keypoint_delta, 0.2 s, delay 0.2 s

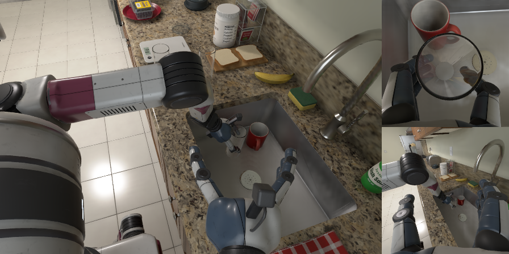R 86 334 200, 14 16 98, 99 0 -14, 126, tips 0 -75 145, 23 74 147, 0 74 147, -23 74 147. L 191 783 558, 61 79 8, 13 0 -99, 62, tips 0 41 145, 23 -33 147, 0 -38 146, -23 -34 146. Camera 865, 1 78 63, 100 -2 0

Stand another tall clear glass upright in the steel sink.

R500500500 L500500500504499473496499527t500512500i500481500m500486500r500482500
